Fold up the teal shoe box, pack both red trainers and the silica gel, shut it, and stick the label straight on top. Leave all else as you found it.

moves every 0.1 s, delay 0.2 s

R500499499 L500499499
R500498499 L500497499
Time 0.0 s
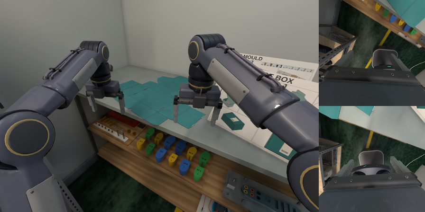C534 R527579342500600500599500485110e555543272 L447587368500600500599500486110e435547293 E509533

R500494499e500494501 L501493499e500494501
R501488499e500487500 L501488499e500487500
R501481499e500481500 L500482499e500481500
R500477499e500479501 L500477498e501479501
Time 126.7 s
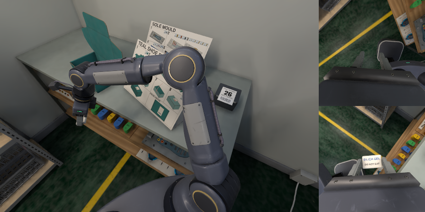C550 R416626335459591493483500598059e514554322 L373609282500600500593500537045e419536219 E479550

R500500500 B508515488
B511521484
B514526480
B518531475
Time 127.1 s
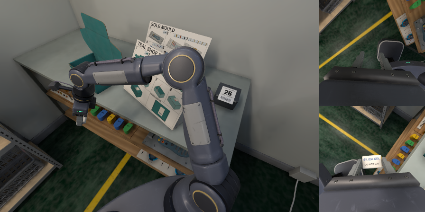C550 R416626335459591493483500598059e515554322 L373609282500600500593500537045e420536219 E479550

B521536470
B524540467
B527545463
B529548460
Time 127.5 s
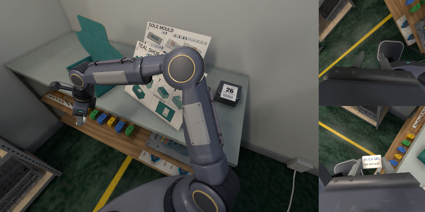C550 R416626335459591493483500598059e514554322 L373609282500600500593500537045e418536220 E479550

B530552457
B533555454
B535559452
B536560451
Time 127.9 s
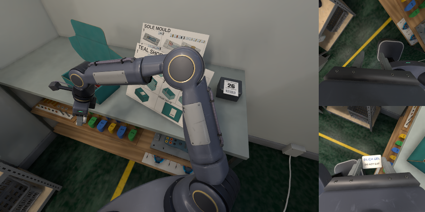C550 R416626335459591493483500598059e514554322 L373609282500600500593500537045e418536220 E479550

B538563448
B539564447
B540566446
B540566446
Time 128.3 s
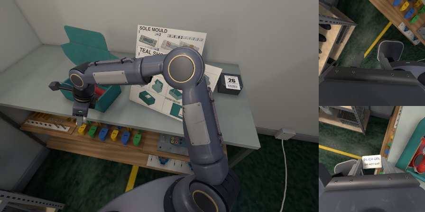C550 R416626335459591493483500599059e514554322 L373609282500600500593500537045e418536220 E479550

B541566445
B539563447
B538562448
B538563448
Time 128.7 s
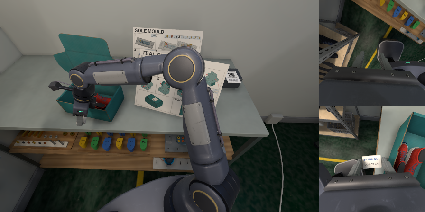C550 R416626335459591493483500598059e515554322 L373609282500600500593500537045e419536219 E479550

B537561450
B535558453
B532554455
B530551458
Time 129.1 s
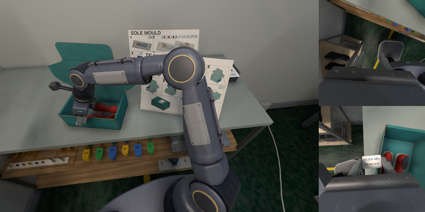C550 R416626335459591493483500598059e515554322 L373609282500600500593500537045e419536219 E479550

B528548460
B525543465
B523540468
B521535472
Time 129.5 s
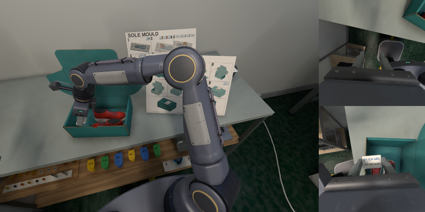C550 R416626335459591493483500598059e515554322 L373609282500600500593500537045e419536219 E479550

B517529476
B514524480
B510519484
B507513489
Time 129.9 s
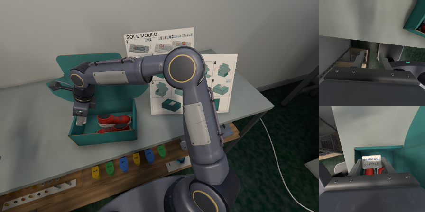C550 R416626335459591493483500599059e515554322 L373609282500600500593500537045e419536219 E479550

B504507495
hold
hold
hold
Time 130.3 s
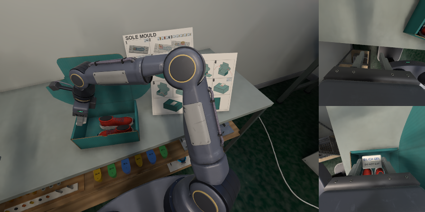C550 R416626335459591493483500599059e515554322 L373609282500600500593500537045e419536219 E479550

R502511500
R503524500500501500500
R503531500
R503529500500501501500
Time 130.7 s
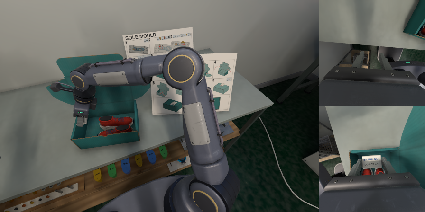C550 R416632335459591493483500599059e514555323 L373609282500600500593500537045e419536219 E479550

R502528500
R502527500
R501526500
R501527499
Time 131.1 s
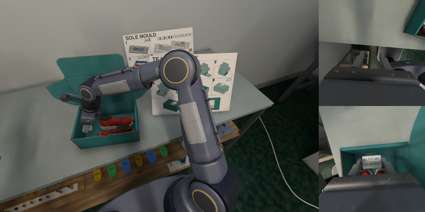C550 R417643335458591493484500599059e512558325 L373609282500600500593500537045e419536219 E479550

R501525499
R501520500500500500516
R502512500
hold
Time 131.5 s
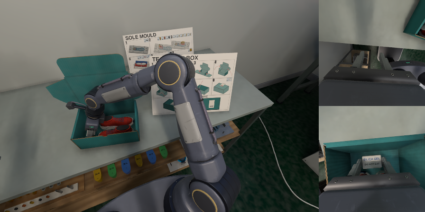C550 R417654335458591493484500599060e509562328 L373609282500600500593500537045e419536219 E479550

hold
hold
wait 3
R500499500
hold
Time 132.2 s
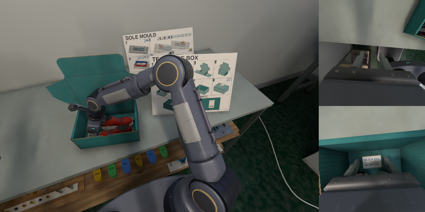C550 R417654335458591493484500599075e509562328 L373609282500600500593500537045e419536219 E479550

hold
hold
R501484499 L502499511499508500500
R501466499 L503498524498518501500
R501449500 L503498536498526501500
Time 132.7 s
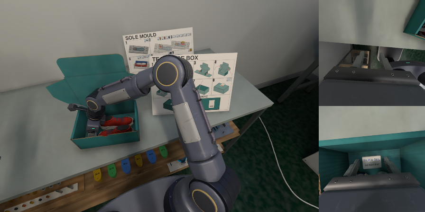C550 R417654335459591493484501599075e509562328 L373609282500600500593500536045e418536221 E479550

R504440500501500500469 L504497543498531501500
R517443500 L504497545497534501500
R533452500500500499500 L503497546497534502500
R551467501499500498500 L504497546498534502500
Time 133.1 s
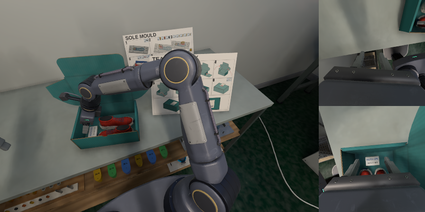C550 R419630335458591494484499599075e517553322 L374608301498600496600501490045e412537234 E479550

R563479502499500497500 L504497546498534501500
R569486503500500497500 L503498546497534501500
R569488505500500497500 L502498547497534501500
R569488507499500497500 L503497547498535501500
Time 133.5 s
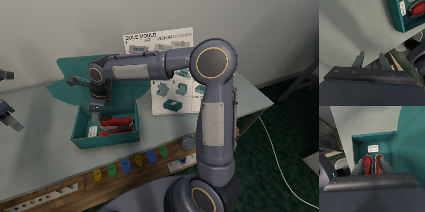C550 R439620336461592493484500599044e537544315 L374607318495600494586501449045e406542251 E479550

R570487510499500496500 L503497548498535502500
R569487514 L503498547498534502500
R566488519500499497500 L503498545498533501500
R562488529500499496500 L502498538498528501500
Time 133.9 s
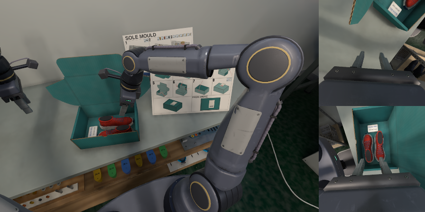C550 R467614340464593493485501599044e555540303 L375606338490599494551499414045e405551269 E479550

R553487538499500496500 L501498527499520501500
R540487548499500496500 L500499514499511501500
R527489554500500497500 L500499504500504501500
R514492550
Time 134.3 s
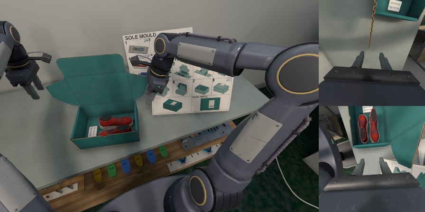C551 R491609353468595492484503599044e560540300 L375606352487599495518497402045e406559281 E479550

R504495537500500498500
R499497519
hold
R500499500
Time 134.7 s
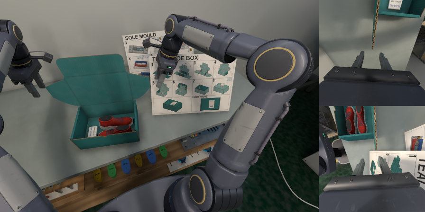C551 R495606371471595492484504599044e556545311 L375606353486599495516497401045e406559281 E479550

hold
hold
hold
hold
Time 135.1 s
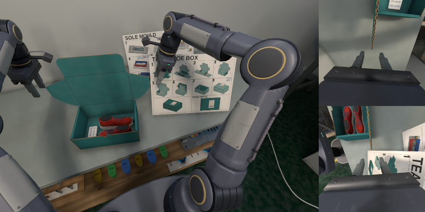C551 R495606372472596492484503599044e556545312 L375606353486599495516497401045e406559281 E479550

R500499498
R499499498
hold
R500500499
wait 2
R489499497500499500486 L512500501500500500485
R477499496 L523500502
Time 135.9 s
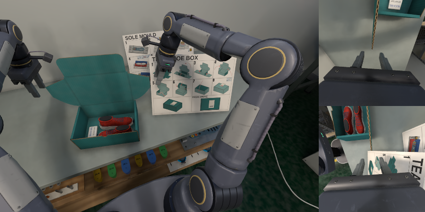C551 R495606372472596492484503599044e556545312 L375606353486599495516497401045e406559281 E479550

R472499496501499500500 L528499503
R475499496501499500500 L524499502
R484499496 L516499501500500500467
R494500498500499500470 L506499500
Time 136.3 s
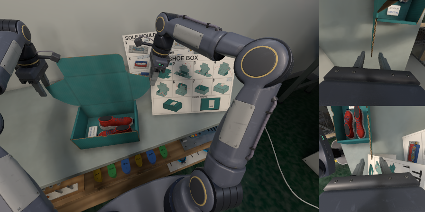C551 R486606371472596492483503598036e552546315 L384606354486599495516497401030e409556281 E479550

hold
hold
hold
R501499498500502501500 L500499498500499499500
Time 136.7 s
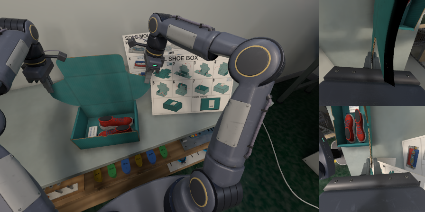C551 R483606371472596492482503598003e551546315 L387606355486599495516497401002e410556281 E479550

R501499493500509500500 L501499493500491500500
R501498487500518500500 L503499487500482500500
R500498481500525500500 L506499482500475500500
R498498478500530500500 L508499480500470500500
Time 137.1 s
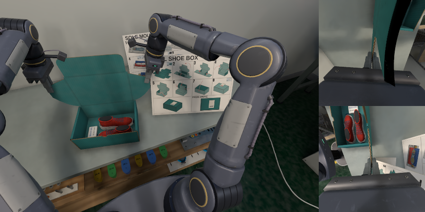C551 R484606369471596495490503600003e552544311 L387606353486599494524497403002e410555279 E479550

R495498476501534499500 L512499479501466500500
R492499475501538499500 L516499479501463500500
R488499475501539500500 L519499480501461500500
R485500477501539500500 L522499483501460500500
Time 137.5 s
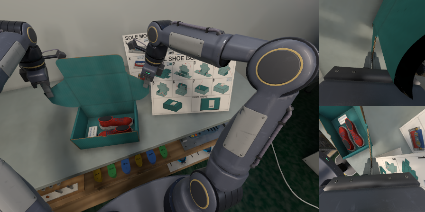C551 R483606360473596509535501594003e554538300 L391606345489599490564499423002e411550273 E479550

R482500479501539500500 L523500486501461500500
R481500481502537500500 L524500489502463500500
R480500485502535501500 L524501492502465500500
R480501487502532501500 L522501494502467499500
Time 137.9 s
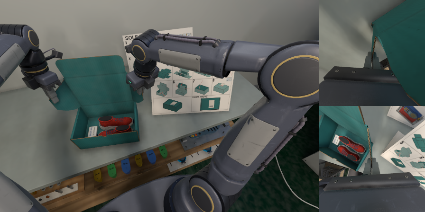C550 R476606351484595526584499554003e551536296 L401606339496599487597501475002e414545268 E479550

R482501492502527501500 L519501497502472499500
R485501493502522501500 L515501498503478499500
R491503493505514502500 L510503495506487500500
R497506491509505502500 L505506491509495501500
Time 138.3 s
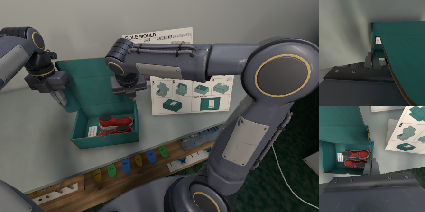C550 R469607347495594533599500515003e542536298 L409607337501600490599500517002e417543265 E479550

R501509488512500502500 L503509488513499502500
R502511487514499502500 L503511487515500502500
R502514486516500502500 L503514487516500502500
R502515487516500502500 L502515487516500502500
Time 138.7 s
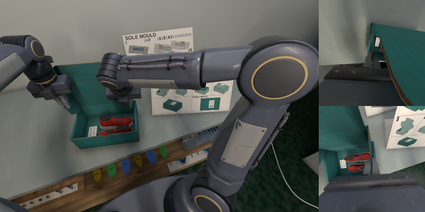C550 R468610343494589546599501510003e543535294 L410610334500600505598499521002e417538252 E479550

R502515488516499502500 L502515488516500502500
R501515489515499502500e490500501 L502515489515500502500
R501513491513500502500 L502513491513500502500
R500511493510500502500 L502511493510501502520
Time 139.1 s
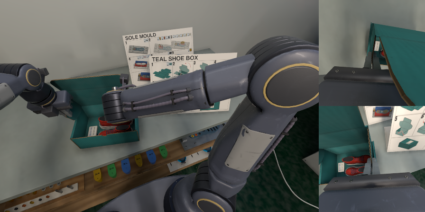C550 R469616339491575566599502511003e541534292 L411616329496596529598498521002e416536237 E479550

R500506495506500501500 L502506496505501501500
L502502498502500500500
hold
L501499499
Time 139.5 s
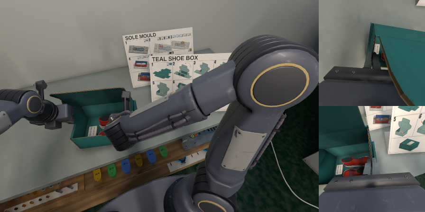C550 R469620336490565575599503511003e537534292 L411620327494591541598497521018e417535231 E479550

hold
L501498498
L502490491
L500481484
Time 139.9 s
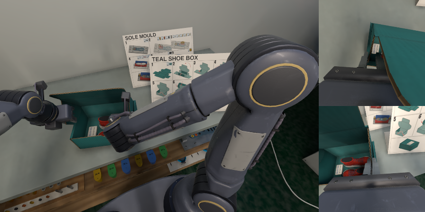C550 R469620336490565575599503511003e537534292 L411620327494591540598497521022e417535231 E479550

L486480483
L468485488500501500540
L455486495499505501540
L451482500497511503540
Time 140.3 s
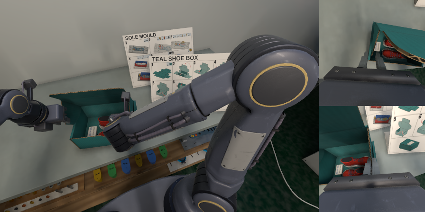C550 R469620337490565575599503511003e537534292 L405613322494591541598497520022e417536224 E479550

L469475505495519506540
L488468509494527508540
R501500500 L502464511494531509540
L505463512494532510535
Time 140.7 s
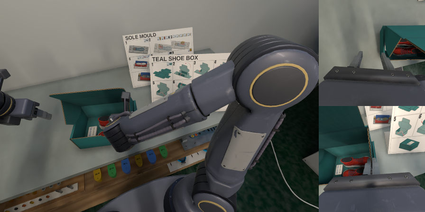C550 R469620336490565575599503511003e537534292 L392603323498593536600504495069e416536228 E479550

L505465511494531510500
L504465511493531509500
L504465511493530509500
L505465511494530509500
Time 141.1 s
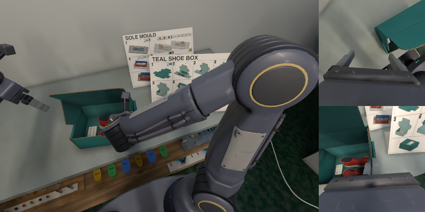C550 R469620336490565575599503511003e537534292 L393588328500596527586514450104e415536237 E479550

L514466512494530508500
L525469513494528508500
L542481514496518505500
L556493513499508503500
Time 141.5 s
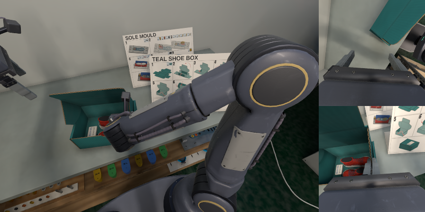C550 R469620336490565575599503511003e537534292 L398574333498598518555516418104e415538249 E479550

L561500511
L559502510500500500500
L547502508
L534501505
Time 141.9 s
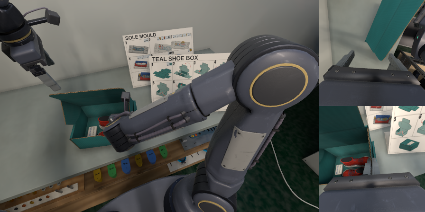C550 R469620336490565575599503512003e537534292 L422573339497598517549517414104e421537254 E479550

L518500502
hold
hold
hold
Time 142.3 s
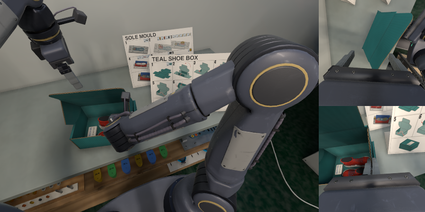C550 R469620336489565575599503512003e537534292 L431573341497598517549516414104e423537256 E479550

L499505500
L498511501
L499513499502501500500
L501511495504501501500
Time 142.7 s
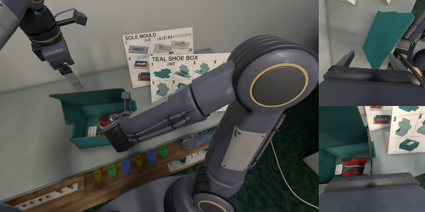C550 R469620336489565575599503512003e537534292 L430576341497598517549516414104e423537256 E479550

L502508490507500501500
L502508488509500501500
L502510487511500502500
L502512487511500503500
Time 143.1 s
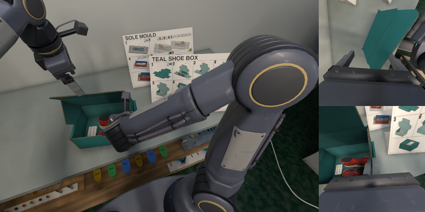C550 R469620337490565575599503512003e537534292 L431580337496596528548526416104e421535247 E479550

L503514488511500502500
L502515490509500502500
L502517492506500501500
L502515495503500501500
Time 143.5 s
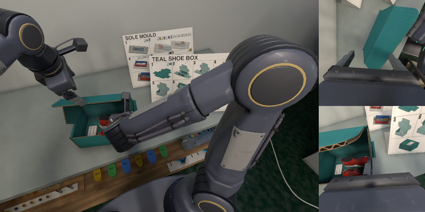C550 R469620337490565575599503511003e537534292 L431584333494592539547537420104e419535234 E479550

L501504499
L501491503
L500485506498500500500
L500486506496500499500
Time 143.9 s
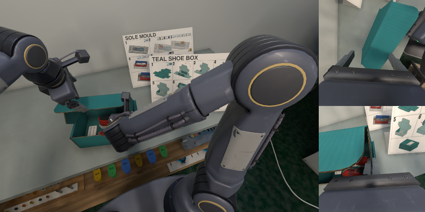C550 R469620337490565575599503511003e537534292 L432585332494591541547539421104e419535231 E479550

L500492504
L501497501499500500500
hold
hold
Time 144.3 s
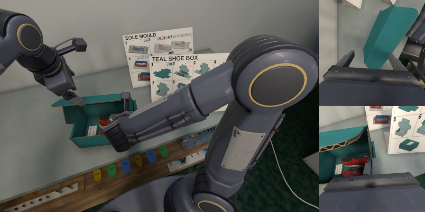C550 R469620337490565575599503511003e537534292 L431582334495593537547535419104e419535235 E479550

hold
hold
L501499500
hold
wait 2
